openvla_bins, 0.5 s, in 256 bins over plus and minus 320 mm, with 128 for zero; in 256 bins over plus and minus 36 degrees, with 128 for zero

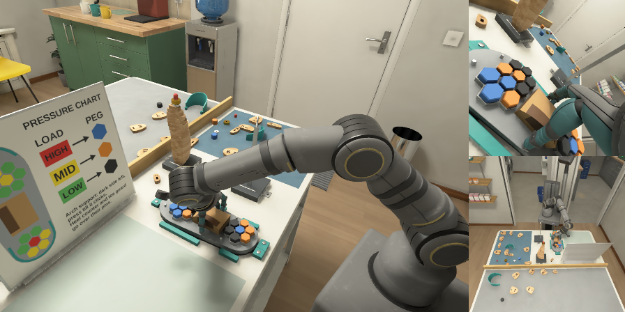R -60 159 740, -3 83 56, 47 -48 74, 76, tips 13 -4 105, 18 85 106, 4 83 105. Base. Camera 596, 7 -81 -58

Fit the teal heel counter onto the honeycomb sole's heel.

130 94 123 133 110 115 119 128 134 128 128 121 128 128 120 128 128 128 128
